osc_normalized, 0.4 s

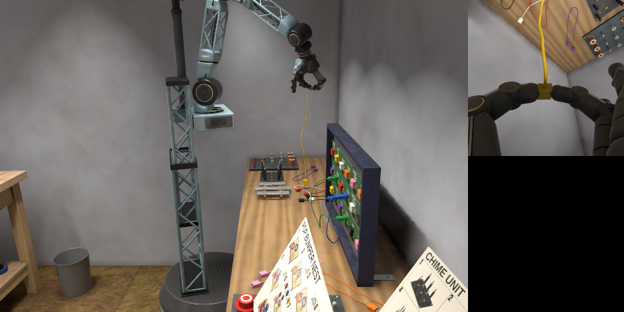R 549 -217 543, 34 30 -89, -53 84 8, 14, tips 0 -21 158, 30 95 176, 0 16 160, -30 95 176. Base. Camera -142 -1966 753, 16 95 -28, 98 -18 -5

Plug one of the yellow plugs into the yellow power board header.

[0.000, 0.000, 0.000, 0.000, 0.000, 0.000, 1.00, 0.000, 0.000, 0.000, 0.000, 0.000, 0.000, 0.000, 0.000, 0.000, 0.000, 0.000, 0.000, 0.000, 0.000, 0.000]
